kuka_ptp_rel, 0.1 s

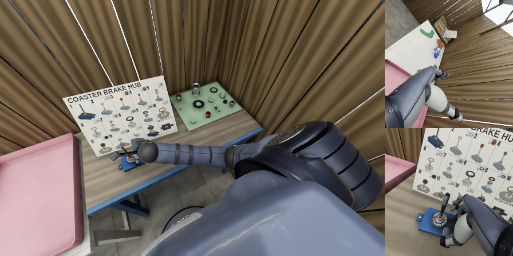R joints 20 16 -52 106 -5 -74 80, 493 4 905, 11 36 -93, 96 -26 2, 29, tips 16 16 107, 16 77 108, 6 44 71, -10 41 62, -21 40 56. L joints 28 16 25 143 -5 -95 114, 477 444 1338, 100 1 7, -2 -92 40, 96, tips 15 12 123, 21 -106 124, 4 -106 125, -13 -107 122, -28 -104 102. Torso joints 818. Base. Head -36 55. Camera 109 -42 1519, 47 -34 -82, -59 -80 0

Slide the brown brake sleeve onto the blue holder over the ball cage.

R: PTP_REL {A1 0.59, A2 1.59, A3 0.54, A4 2.45, A5 1.66, A6 -1.59, A7 -0.27}
R: GRIP(29.4)
R: SET_ring({ring_x 0.0, ring_y -0.1, ring_z 1.5})
R: SET_little({little_x -0.2, little_y -0.1, little_z 1.5})
L: PTP_REL {A1 0.13, A2 0.08, A3 0.07, A4 -0.14, A5 0.10, A6 -0.04, A7 -0.03}
